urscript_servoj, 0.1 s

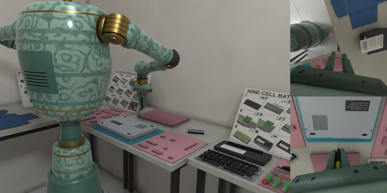R joints 65 33 -89 90 93 -92 94, 445 -160 135, 0 -1 -100, 11 99 -1, 14. L joints 42 90 -71 131 90 -79 18, 264 387 199, 1 0 -100, 76 65 1, 22. Torso joints 468. Base. Camera -842 -786 506, 88 42 -22, 43 -90 1
servoj([1.1342, 0.5734, -1.5522, 1.5783, 1.6290, -1.6024, 1.6391]) # right
rq_move(223) # right
servoj([0.7308, 1.5624, -1.2420, 2.2807, 1.5656, -1.3736, 0.3198]) # left
rq_move(204) # left
set_torso([0.468])
set_base([0.000, 0.000, 0.0000])

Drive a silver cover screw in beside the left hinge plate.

servoj([1.1443, 0.4372, -1.5686, 1.5166, 1.6366, -1.6228, 1.8860]) # right
rq_move(254) # right
servoj([0.7304, 1.5628, -1.2422, 2.2800, 1.5656, -1.3715, 0.3179]) # left
set_base([0.000, 0.000, -0.0001])
